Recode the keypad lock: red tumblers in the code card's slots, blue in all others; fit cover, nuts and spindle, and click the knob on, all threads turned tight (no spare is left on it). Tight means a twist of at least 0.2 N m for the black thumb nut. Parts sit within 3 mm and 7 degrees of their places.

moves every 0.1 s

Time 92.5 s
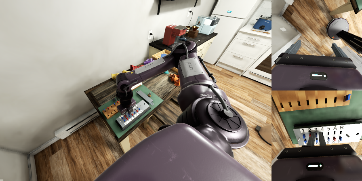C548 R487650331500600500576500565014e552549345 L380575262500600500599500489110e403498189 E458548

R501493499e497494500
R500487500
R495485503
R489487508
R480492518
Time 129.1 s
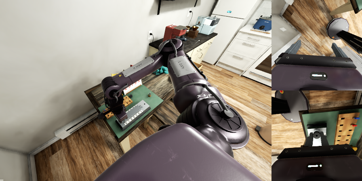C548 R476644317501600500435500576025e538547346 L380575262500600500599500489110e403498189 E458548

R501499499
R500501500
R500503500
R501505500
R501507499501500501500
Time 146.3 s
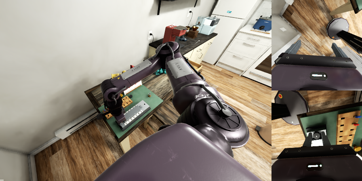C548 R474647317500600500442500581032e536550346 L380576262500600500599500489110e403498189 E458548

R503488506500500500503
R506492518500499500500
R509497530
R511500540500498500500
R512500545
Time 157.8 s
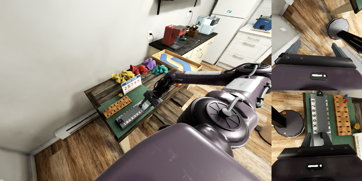C548 R511646340444580476437478574040e601554312 L379575262500600500599500489110e402498190 E458548

R485502497
R488502505
R495502511
R504502512
R512502508
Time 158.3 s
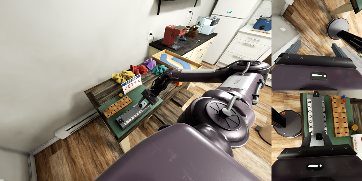C548 R510646344445580476436478574040e599554317 L379575262500600500599500489110e403498190 E458548

R514502499
R513502490
R506502485
R497502484
R493502487
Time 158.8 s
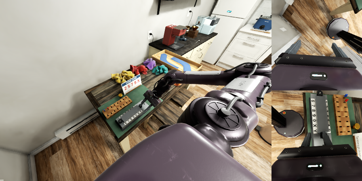C548 R511646340444580477437478574040e601554313 L379575262500600500599500489110e402498190 E458548

R494502491
hold
hold
hold
R494502500
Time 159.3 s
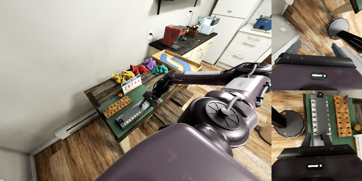C548 R511646339445580476437478574040e601554313 L379575262500600500599500489110e402498190 E458548

R489502504
R491502510
R498502513
R507502510
R514502504
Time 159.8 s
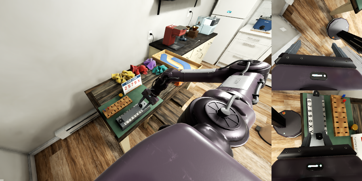C548 R510646344445580476436478574040e599553317 L379575262500600500599500489110e403498190 E458548

R514502495e505503491
R511502487
R502502484
R493502485
R487502493
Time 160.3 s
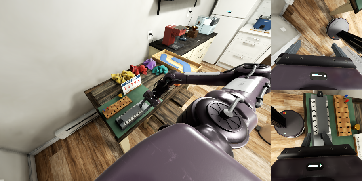C548 R510646339444580476437478574040e601555313 L379575262500600500599500489110e402498190 E458548

R486502501
R491502509
R499502513
R508502510
R514502504
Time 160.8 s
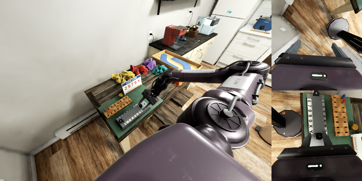C548 R510646344445580476436478574040e599554317 L379575262500600500599500489110e403498190 E458548

R514502495
R510502487
R502502484
R493502485
R487502492
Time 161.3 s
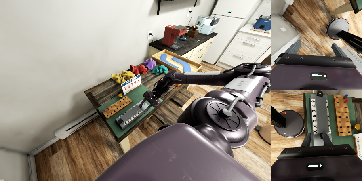C548 R510647340444580476437478574040e600554313 L379575262500600500599500489110e402498190 E458548

R486502501
R492502509
R499502513
R507502510
R513502504
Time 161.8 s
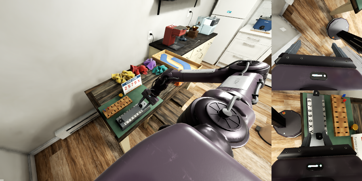C548 R510647344445580476436478574040e599554317 L379575262500600500599500489110e403498190 E458548

R514502495
R511502487
R502502484e503504496
R493502485
R487502492
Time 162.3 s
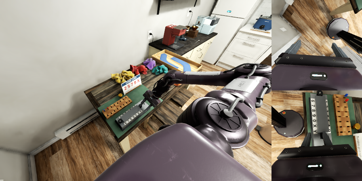C548 R510646339445580477437478574040e601555313 L379575262500600500599500489110e402498190 E458548

R485502500
R491502509
R499502513
R507502511
R514502505
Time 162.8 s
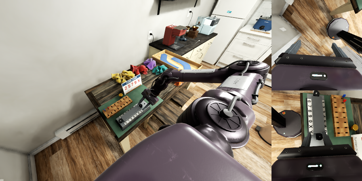C548 R510646344445580475436478574040e599554317 L379575262500600500599500489110e403498191 E458548

R515502496
R512502488
R503502485
R495502485
R488502491
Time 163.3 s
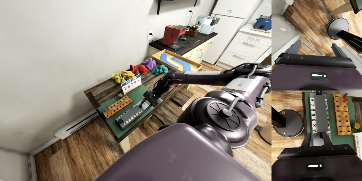C548 R511646340445580478438478575040e600554312 L379575262500600500599500489110e402498189 E458548

R485502497
R486502503
R489502508
R496503510
R502503509
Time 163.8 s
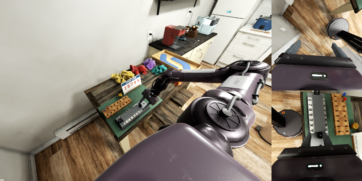C548 R510646344445580476436479574039e598554317 L379575262500600500599500489110e402498191 E458548

R509502496
R510502490
R509502489
hold
R505502494
